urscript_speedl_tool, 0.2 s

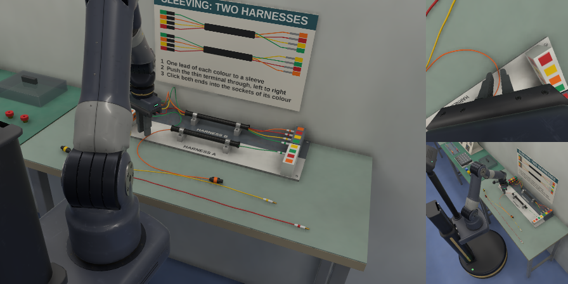R -173 647 1023, 0 100 0, -76 0 65, 18. Base. Camera 691, 3 55 83, 100 -6 0

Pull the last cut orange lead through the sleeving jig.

speedl(in_tool([0.012, 0.015, 0.087, -0.01, 0.01, -0.10]), a=5)
rq_move(213)
set_base([0.000, 0.000, 0.00])
